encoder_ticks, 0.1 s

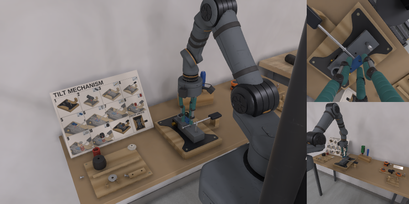R joints 22 -20 34 119 -5 31 -101, 533 -63 115, 0 3 -100, -100 3 0, 29. Torso joints 827. Base. Camera -222 477 772, 77 -38 -52, -47 -88 -5
2302,1816,2438,3398,1995,2406,894,29,827,0,0,2048

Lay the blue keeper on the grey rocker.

2312,1817,2473,3393,2002,2368,881,20,827,0,0,2048
